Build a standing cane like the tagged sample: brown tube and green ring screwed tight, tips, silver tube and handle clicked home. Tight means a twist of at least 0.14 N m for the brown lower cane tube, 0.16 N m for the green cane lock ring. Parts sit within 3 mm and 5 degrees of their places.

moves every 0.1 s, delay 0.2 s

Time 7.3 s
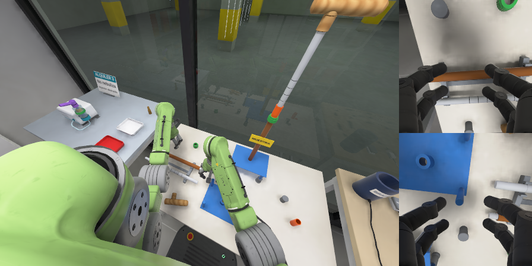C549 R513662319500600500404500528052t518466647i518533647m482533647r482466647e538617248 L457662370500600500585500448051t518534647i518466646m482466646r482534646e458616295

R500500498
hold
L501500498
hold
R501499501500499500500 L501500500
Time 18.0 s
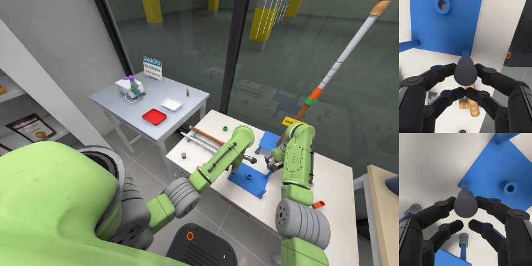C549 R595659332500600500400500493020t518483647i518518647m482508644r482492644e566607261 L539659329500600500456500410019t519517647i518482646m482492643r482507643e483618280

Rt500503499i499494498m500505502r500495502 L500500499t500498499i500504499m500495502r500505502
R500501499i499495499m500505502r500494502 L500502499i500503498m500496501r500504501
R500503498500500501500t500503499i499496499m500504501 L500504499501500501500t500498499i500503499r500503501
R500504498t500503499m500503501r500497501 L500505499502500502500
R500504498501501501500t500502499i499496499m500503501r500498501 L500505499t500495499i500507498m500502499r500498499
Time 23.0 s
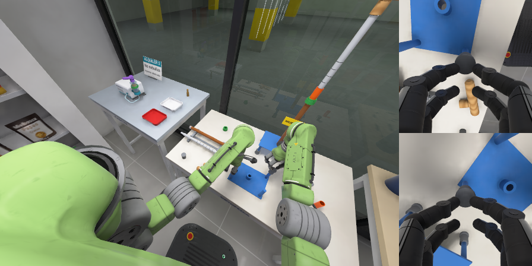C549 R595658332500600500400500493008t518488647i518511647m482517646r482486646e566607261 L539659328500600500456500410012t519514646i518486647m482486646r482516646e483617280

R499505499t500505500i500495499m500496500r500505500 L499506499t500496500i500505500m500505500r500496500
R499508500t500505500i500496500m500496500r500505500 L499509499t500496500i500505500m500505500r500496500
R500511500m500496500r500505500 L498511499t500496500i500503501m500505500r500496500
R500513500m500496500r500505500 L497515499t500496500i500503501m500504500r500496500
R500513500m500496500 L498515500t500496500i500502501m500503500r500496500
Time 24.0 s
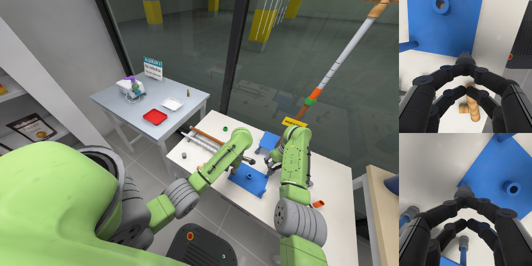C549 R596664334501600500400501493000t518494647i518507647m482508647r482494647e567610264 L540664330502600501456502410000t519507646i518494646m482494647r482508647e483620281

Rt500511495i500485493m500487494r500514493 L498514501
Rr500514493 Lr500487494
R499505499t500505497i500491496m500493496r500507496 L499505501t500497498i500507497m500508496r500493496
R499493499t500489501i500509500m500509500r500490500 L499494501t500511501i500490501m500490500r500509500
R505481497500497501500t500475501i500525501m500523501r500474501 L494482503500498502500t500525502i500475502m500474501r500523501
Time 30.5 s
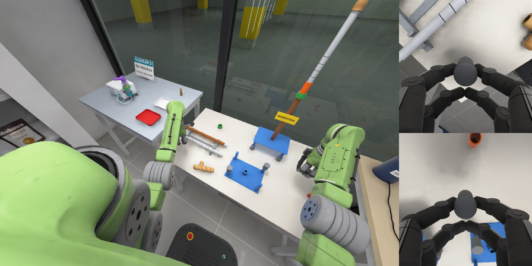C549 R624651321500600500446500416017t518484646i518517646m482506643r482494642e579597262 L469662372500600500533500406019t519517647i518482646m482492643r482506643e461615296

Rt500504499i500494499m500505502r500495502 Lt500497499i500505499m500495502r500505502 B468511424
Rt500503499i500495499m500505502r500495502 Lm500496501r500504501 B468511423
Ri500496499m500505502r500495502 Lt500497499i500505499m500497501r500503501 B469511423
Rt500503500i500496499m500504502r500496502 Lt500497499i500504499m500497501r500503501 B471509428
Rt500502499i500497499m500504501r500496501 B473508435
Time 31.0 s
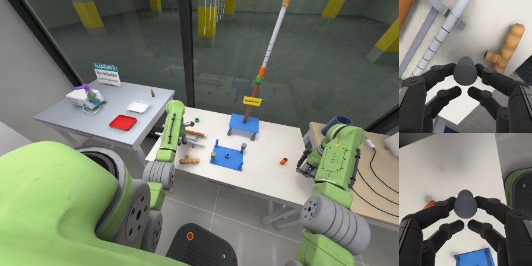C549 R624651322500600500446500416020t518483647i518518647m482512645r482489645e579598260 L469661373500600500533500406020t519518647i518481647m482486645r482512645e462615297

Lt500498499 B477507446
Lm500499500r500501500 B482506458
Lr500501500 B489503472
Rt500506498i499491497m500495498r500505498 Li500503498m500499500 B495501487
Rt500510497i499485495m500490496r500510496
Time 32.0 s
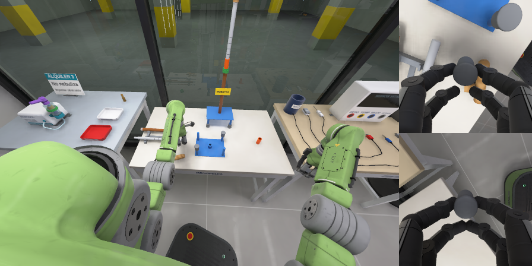C549 R624651322500600500446500416018t518484646i518518647m482507643r482494643e579598259 L469662372500600500533500406020t519517647i518481647m482487645r482511645e462615297

Rt500504499i499494498m500505502r500495502 Lt500496499i500507498m500497501r500503501
Rt500503499i499495499m500505502r500495502 Lt500497499i500506498m500495502r500505502
R500499499i499496499m500505502r500495502
Rt500502499i499496499 Lt500497499i500505499m500497501r500503501
R494500501500499500500i499496499m500503501r500497501 L503498502500499500500t500497499i500504499m500497501r500503501
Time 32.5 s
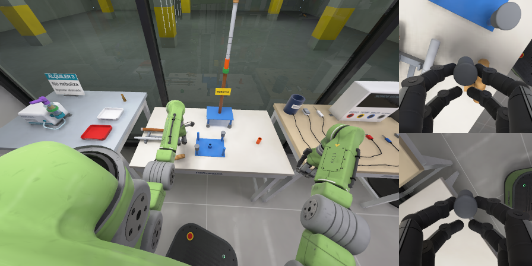C549 R625651322500600500446500416020t518483647i518519647m482513645r482487645e579597260 L469662372500600500533500406020t519518647i518482647m482487645r482512645e462615297

R484501506500496500500i499497499 L511498510500496500500
R472502512500492500500i499497499m500502500 L521497521500492500500t500498499
R460502518500488500500i499497499m500501500 L531496531500488500500i500504499
R452503521500486500500t500504499i499495498m500499499r500501499 L536495535500487500500m500499500r500501500
R449504522500485500500t500506498i499491497m500496498r500504498 L536495535501487500500i500503499
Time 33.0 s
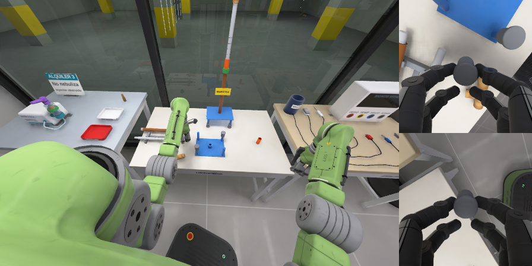C549 R612652328501600500457500410021t518482647i518519647m482516646r482485646e574599261 L479661382500600499545499411021t519518647i518481647m482484646r482514646e465611306

R448504522500485501500t500507498i499490497m500494498r500505498 L531495530501488500500t500496499i500505499m500501500r500499500
R448503521500485501500t500508497i499488496m500493498r500506498 L523495521501491500500t500494499i500507498m500503499r500497499
R449503521501485501500i499488496 L514496512502495499500t500493498i500509497m500505498r500495498
R449503522501485500500t500506498i499491497m500499500r500501500 L507498505502498499500t500495498i499508497m500503499r500497499
R448503522500485500500t500504499i499493498m500503501r500498501 Li499507498m500501500r500499500
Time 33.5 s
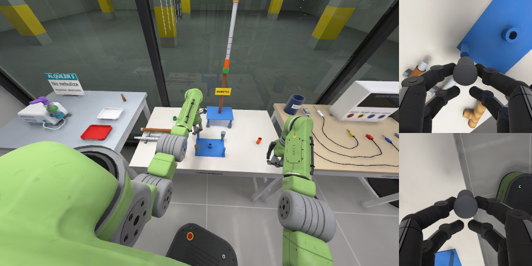C549 R588655338500600500480500402019t518483646i518518647m482509644r482491643e563600265 L491659394500600499558500418020t519517647i518481647m482486645r482512645e473601319

R448503522500486501500i499494498m500505502r500496502 Lt500497499i499506498m500498501r500502501
R448504522501486501500t500503499i499495499m500505502r500495502 Li499505499r500503501
R449503522501485501500i499496499m500504501 Li499504499m500497501
R449503522501485501500t500503499i499497499r500497501 Lt500497500
R449503522501485500500i499496499m500502501r500498501 Lt500498499r500502500
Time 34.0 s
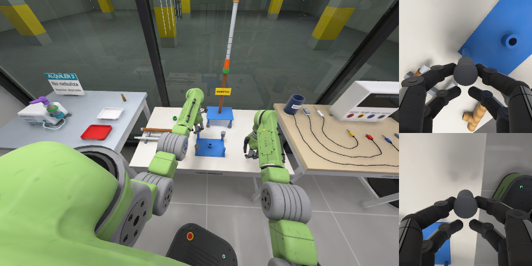C549 R561657350500600499506499400020t518482647i518519647m482514645r482487645e553599273 L492659394500600500558500419021t519518647i518481647m482486646r482513646e473601319

R451504521501486500500t500502500i499497499
R453503520501486501500i499497499m500502500r500498500e479495523 Li500503499m500499500e501498502
R460502517500488501500t500502499i499497499m500501500
R471501512501491500500i499497499 Lt500495499i500506498m500502499r500497500
R483499507501495501500i499497499 Lt500492497i500511496m500507497r500493498
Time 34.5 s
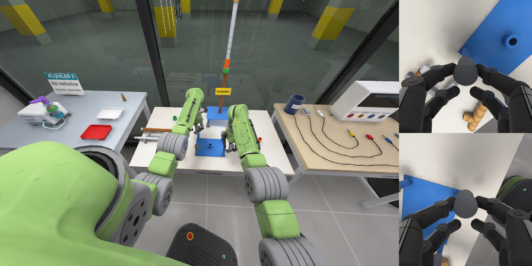C549 R535658362500600499532499405022t518482647i518519647m482516646r482485646e543595284 L492658394500600500558500419021t519518647i518481647m482484646r482515646e473600319

R493500502t500503499i499495499m500499500r500501500 Lt500491497i500513495m500509497r500491497
Rt500507498i499490497m500494498r500506498 Lt500493497i499511496m500505498r500495498
R501499498501500500500t500510497i499485495m500489496r500511496 Lt500495498i499508497m500499500r500501500
Ri499486495 Lt500496499i499506498m500496502r500504502
Rt500507498i499489496m500497499r500503499 Lt500497499i499505499m500495502r500505502
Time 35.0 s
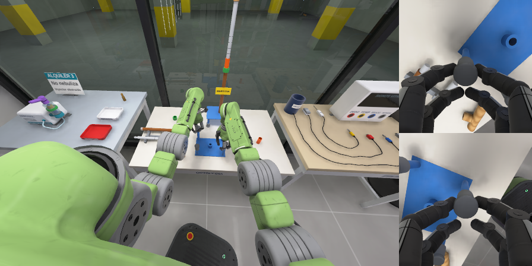C549 R532658363500600500535500406020t518483647i518519647m482511645r482489644e540594286 L492658394500600500558500419019t519517646i518482647m482491643r482508643e473600319

Rt500505498i499492497m500503501r500497501
Rt500504499i499493498m500505502r500495502 Lt500497499i499504499m500497501r500503501
R502500498t500503499i499495498m500505502r500495502 L501498498
Ri499496499m500505502r500495502 Lm500498501r500502501
Rt500503499i499497499 Lr500501500
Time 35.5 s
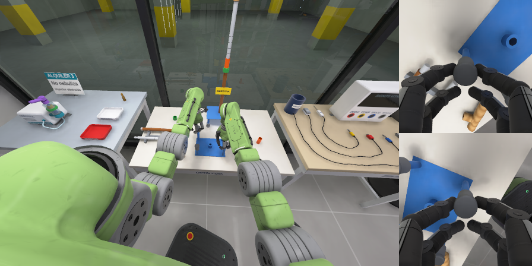C549 R532658363500600500535500406020t518483647i518518647m482511645r482489644e541594286 L492658394500600500558500419021t519518647i518481647m482485646r482513646e473600319

Rt500502499i499496499m500503501r500497501 Li499505499
Ri499496499
Ri499497499m500502500
R501501498i499497499r500499500 L501501498500500501500i499505498m500500499
R501503499i499496499m500500499 L502503499500500502500i499505498
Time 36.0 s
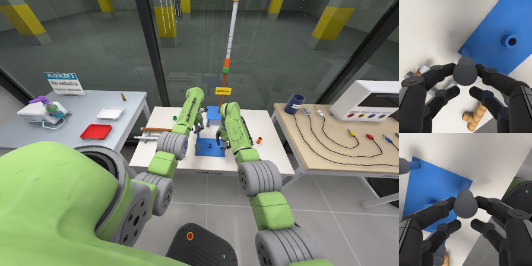C549 R532658363500600500535500406021t518482647i518519647m482516646r482485646e541594286 L492658394500600500558500419021t519518647i518481647m482484646r482514646e473600319

R501505499499500500500t500505499i499493498m500497499r500503499 L502505499500500503500i499505498
R501505500t500508498i499489497m500493498r500507498 L501505499500500503500t500495498i499508497m500503499r500497499
R501505499t500509497i499487496m500492498r500509497 L501505499t500492497i499512496m500507498r500493497
R501504498t500507497i499489496m500495498r500504498 L501505499t500490497i499514495m500509497r500491497
R500505498t500505498i499491497m500501500r500499500 L500505498i499514495
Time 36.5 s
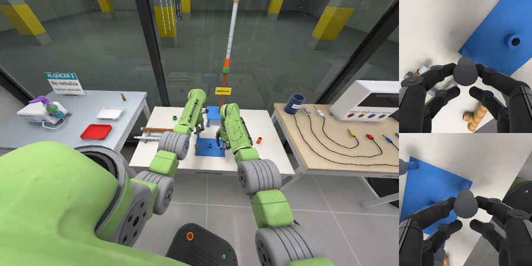C549 R532661363500600499535499406020t518483647i518519647m482510644r482491644e541594287 L492661394496600500558502419020t519518646i518482647m482488644r482510644e475600319

R500505498t500504499i499493498m500504502r500496502 L500505498t500492498i499512496m500502500r500498500
R500505498t500504499i499495498m500505502r500495502 L500504498t500494498i499510497m500498501r500502501
R501504498t500503499i499495499m500504502r500496502 L500504499t500495499i499508498m500496502r500504502
Ri499496499m500503501r500497501 Lt500496498i499507498m500495501r500505501
Ri499496499r500497501 Lt500496499i499506499m500495502r500505502
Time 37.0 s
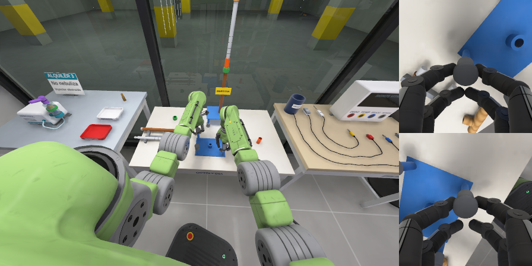C549 R532664364500600499535499406021t518482647i518519647m482514646r482487645e541596287 L492664395496600500558502418021t519518647i518481647m482490644r482509644e475602319

Rt500503499i499496499m500502500 Lt500497499i499505499m500496501r500504501
Ri499497499 Li499504499m500497501r500503501
Rt500501499i499498499 Lt500498499i500503499m500499500r500501500
Rt500501500i500499500m500499500r500501500 L501499498t500499500i500501500m500501500r500498500
Rt500499500i500501500m500499500r500500499 Lt500501500i500499500m500501499r500499499
Rt500498500i500502500m500501500r500499500 Lt500502500i500498500m500500499r500500499
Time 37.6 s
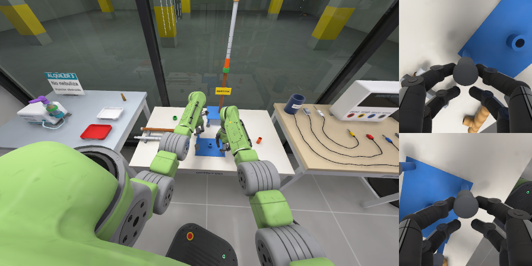C549 R532664364500600499535499406023t518481647i518520647m482515646r482485646e541596287 L492664395496600500558502419022t519519647i518480647m482486646r482512646e475602320

Rt500497500i500503500m500503500r500497500 Lt500503500i500498500m500498500r500502500
Rt500497500i500503500m500504500r500496500 Li500497499m500497500r500504500
Rt500493500i500507500m500509501r500490501 Lt500507500i500493500m500491501r500511501
Ri500505500m500509501r500490501 Lm500490501r500512501
Li500496500m500491501r500510501
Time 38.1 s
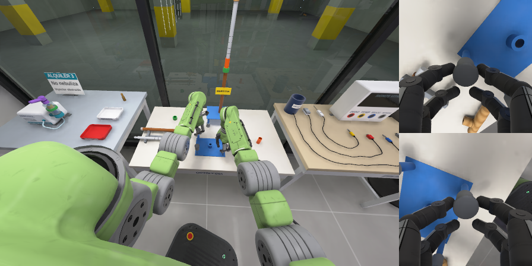C549 R532664363500600499535499406031t518477647i518524647m482519646r482481646e541596287 L492664394496600500558502419030t519523647i518477647m482483645r482516645e475602319

Ri500501499m500504500r500496500 Lr500506501
Rm500502500 Lm500497501
hold
Rm500501500 Lr500501500
hold
R500494498 L500494499t500499499
R500486498 L499487498500500499500
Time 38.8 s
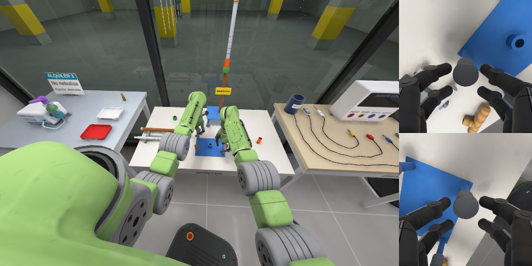C549 R532664363500600499535499406039t518473647i518527646m482527647r482473647e541596287 L492664394496600500558502418038t519528647i518473647m482473647r482526646e475602319

R500481498 L499481498500500497500
R500481498501500500500 L499481498500500497500
R500485498 L499485498500500498500
L500492498
hold
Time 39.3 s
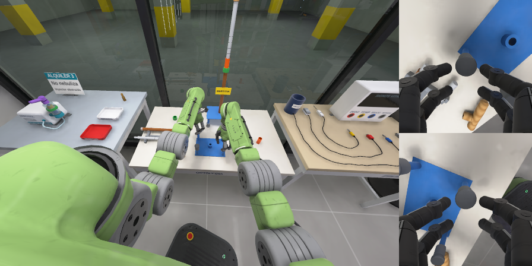C549 R532656363500600500535500406039t518473647i518527646m482527647r482473647e541593286 L492657394500600500558500418037t519527646i518473647m482473647r482527646e474599319

hold
hold
Rt500506500i500496500m500495500r500505500 Lt500496500i500506500m500505500r500495500
L500499498
R500500498t500506500i500496500m500495500 L500500499t500496500m500505500
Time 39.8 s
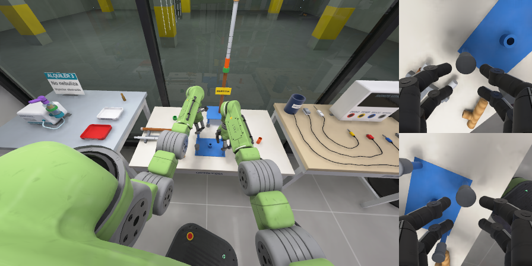C549 R532656363500600500535500406037t518474647i518526646m482526647r482474646e541593286 L492656394500600500558500418036t519526646i518474647m482474647r482526646e474599319

R501501498t500506500i500496500m500495500r500505500 L500501499t500496500i500506500m500505500r500495500
Rt500506500i500496500m500495500r500505500 Lt500496500i500506500m500505500r500495500
R501501498t500506499i500496500m500495500r500505500 Lt500496500i500506500m500505500
Rt500506499i500496500m500495500r500505500 L500500498t500496500i500506500m500506500r500495500
R500500498t500505500i500496500m500495500r500505500 Lt500496500i500506500m500506500r500495500
